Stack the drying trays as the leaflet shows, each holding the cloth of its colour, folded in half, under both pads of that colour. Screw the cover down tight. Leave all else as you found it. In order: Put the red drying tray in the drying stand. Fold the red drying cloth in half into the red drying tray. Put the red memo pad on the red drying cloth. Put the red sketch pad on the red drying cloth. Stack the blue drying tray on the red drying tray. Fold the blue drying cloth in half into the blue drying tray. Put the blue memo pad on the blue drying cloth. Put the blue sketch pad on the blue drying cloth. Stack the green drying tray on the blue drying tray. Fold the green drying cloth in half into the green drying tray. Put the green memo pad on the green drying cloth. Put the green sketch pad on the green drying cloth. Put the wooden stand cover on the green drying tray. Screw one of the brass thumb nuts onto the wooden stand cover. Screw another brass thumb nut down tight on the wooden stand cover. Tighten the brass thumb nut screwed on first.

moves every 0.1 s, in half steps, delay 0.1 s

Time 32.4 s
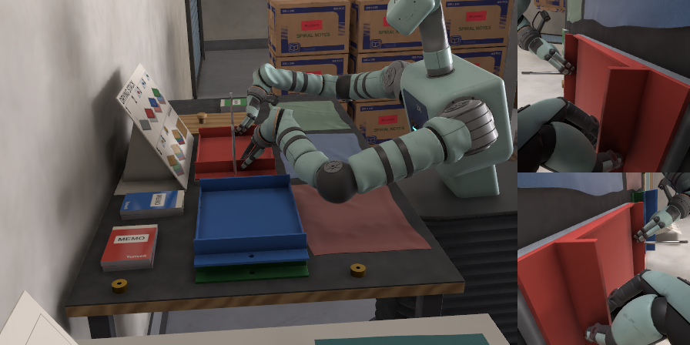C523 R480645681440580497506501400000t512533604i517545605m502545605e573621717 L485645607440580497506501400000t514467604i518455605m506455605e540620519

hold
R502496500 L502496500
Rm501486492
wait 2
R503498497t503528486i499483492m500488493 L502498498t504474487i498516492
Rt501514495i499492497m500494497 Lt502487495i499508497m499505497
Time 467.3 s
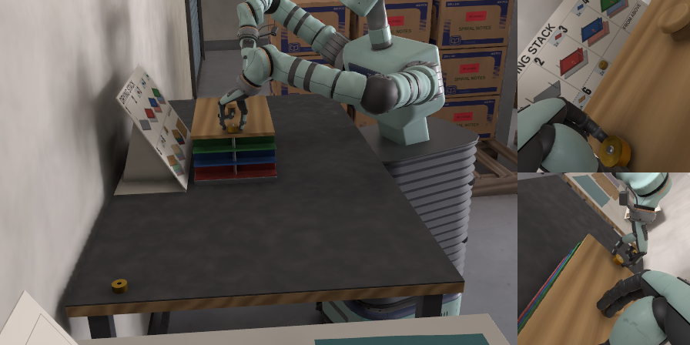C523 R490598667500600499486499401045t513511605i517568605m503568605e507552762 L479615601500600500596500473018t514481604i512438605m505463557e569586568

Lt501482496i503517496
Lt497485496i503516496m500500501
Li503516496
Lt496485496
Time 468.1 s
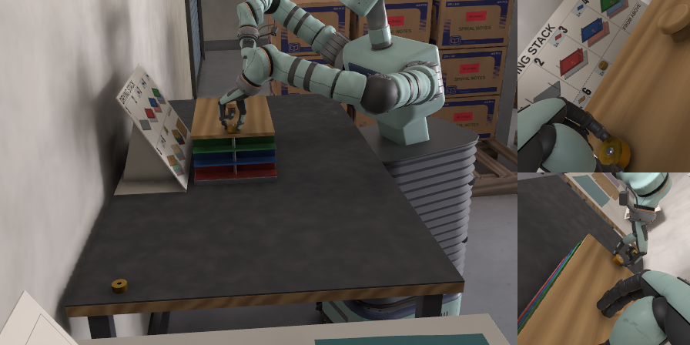C523 R490598667500600499486499401045t513511605i517568605m503568605e507552762 L479615601500600500596500473011t507476604i517442606m505463558e569586568

Lt501481497i501519495
Lt503482497i498519495
Lt495498500i503504500
Lt494502499i503501499
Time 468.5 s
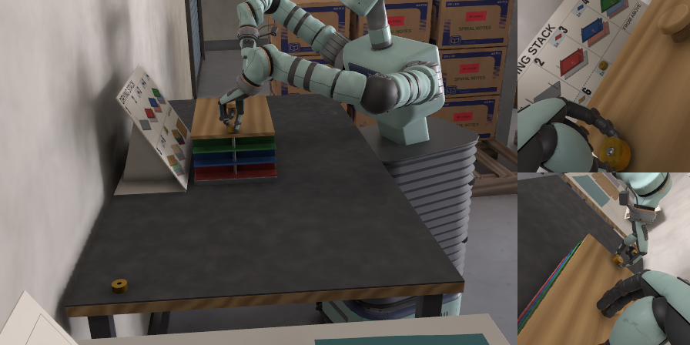C523 R490598667500600499486499401045t513511605i517568605m503568605e507552762 L479615601500600500596500473004t501471604i526446606m505463558e569586568

Lt495503499i502499499
Lt500506500i498496499
Lt508508500i491493500
Lt515508500i486493500
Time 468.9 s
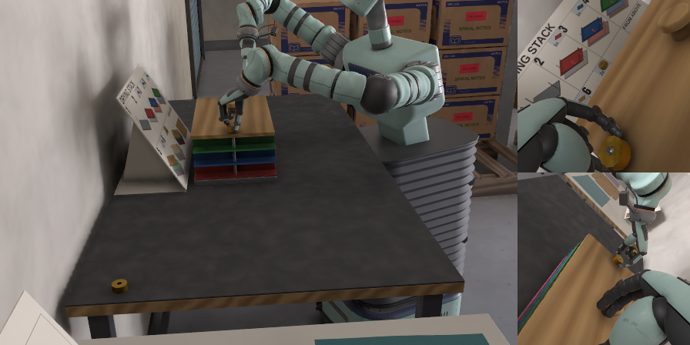C523 R490598667500600499486499401045t513511605i517568605m503568605e507552762 L479615601500600500596500473010t497475604i527443605m505463558e569586568

Lt515506500i486496500
Lt510499499i492503499
Lt505490498i498511498
Lt502483497i502517497
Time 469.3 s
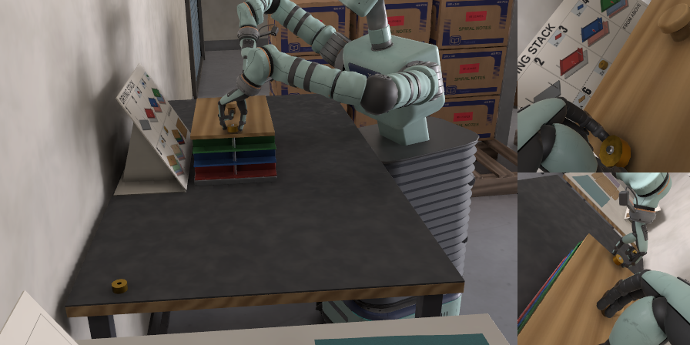C523 R490598667500600499486499401045t513511605i517568605m503568605e507552762 L479615601500600500596500473016t513480604i512440605m506463558e569586568

Lt498485496i503517496
Lt497485496
Lt497485496i503517496
Lt498484496
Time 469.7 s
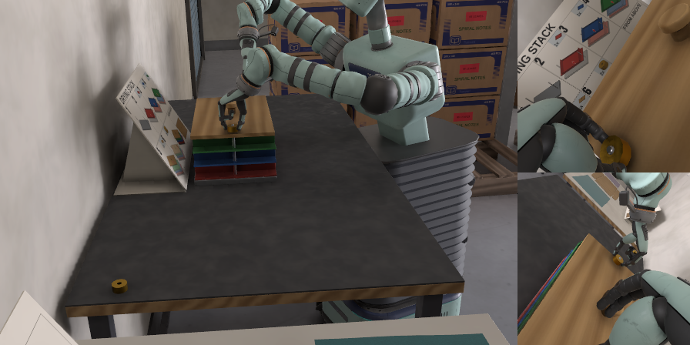C523 R490598667500600499486499401045t513511605i517568605m503568605e507552762 L479615601500600500596500473012t511477604i513442605m506463558e569586568

Lt499483496i504517495
Lt499482496i504518495
Lt500482496
Lt502482497i501519495
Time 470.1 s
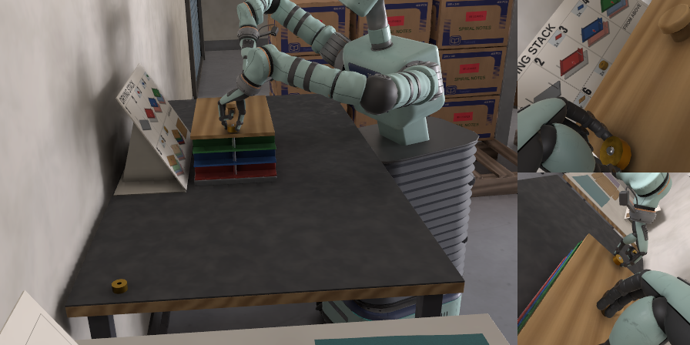C523 R490598667500600499486499401045t513511605i517568605m503568605e507552762 L479615601500600500596500473009t504474604i520443606m506463558e569586568

hold
Lt497498500i504505499
Lt496502500i503502499
Lt495503500i503500499
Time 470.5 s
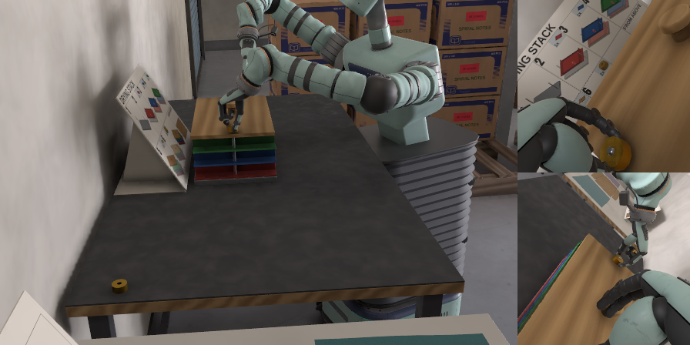C523 R490598667500600499486499401045t513511605i517568605m503568605e507552762 L479615601500600500596500473004t499471604i527445606m506463558e569586568

L504498500t498505500i500498499
Lt505507500i494495500
Lt513508500i488493500
Lt516507500i485495500
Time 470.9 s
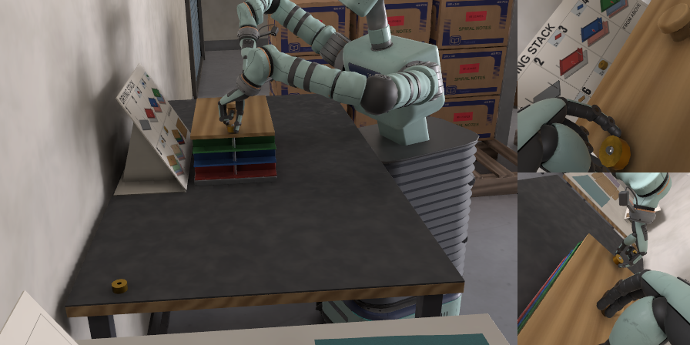C523 R490598667500600499486499401045t513511605i517568605m503568605e507552762 L479615601500600500596500473012t499477604i525441605m506463558e569586568

Lt512502500i489499500
Lt506494499i495507499
Lt503485497i501515497
Lt501483496i502518496
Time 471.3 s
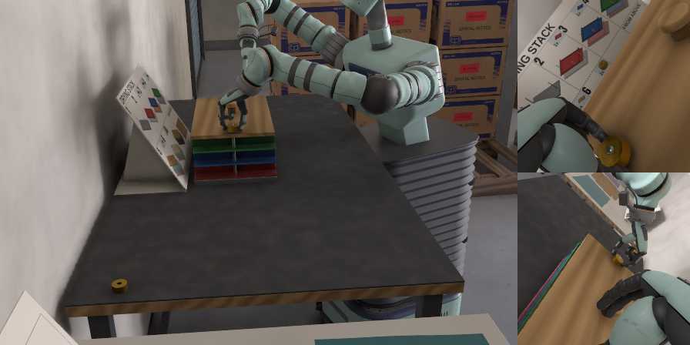C523 R490598667500600499486499401045t513511605i517568605m503568605e507552762 L479615601500600500596500473014t513479604i512441605m506463558e569586568

Lt498485496i503516496m500500501
Lt497485496i503516496
Lt497485496i504516495
Lt498484496i504517495
